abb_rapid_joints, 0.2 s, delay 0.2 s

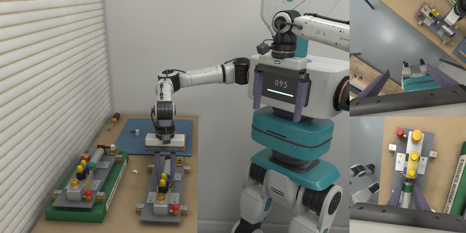R joints 81 38 -86 90 83 -88 6, 504 -193 43, 1 0 -100, 72 -69 0, 36. L joints 127 29 -83 113 130 -99 89, 289 78 325, 0 0 -100, 0 -100 0, 128. Torso joints 394. Base. Camera 1098 562 664, -60 -71 -37, -76 65 0
T_ROB_R: MoveAbsJ [81.2,38.3,-86.5,90.2,83.0,-87.7,5.8], vmax, fine, tool0;
T_ROB_R: g_MoveTo 35.9;
T_ROB_L: MoveAbsJ [127.4,28.6,-82.9,112.6,130.5,-98.8,89.3], vmax, fine, tool0;
T_ROB_L: g_MoveTo 128.0;
Set_torso [394.4];
Set_base [0.0,0.0,0.0];

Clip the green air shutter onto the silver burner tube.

T_ROB_R: MoveAbsJ [79.2,37.6,-87.3,88.5,81.8,-85.9,5.0], vmax, fine, tool0;
T_ROB_R: g_MoveTo 25.9;
T_ROB_L: MoveAbsJ [127.2,28.3,-83.2,111.7,130.2,-99.0,88.7], vmax, fine, tool0;
Set_torso [393.2];
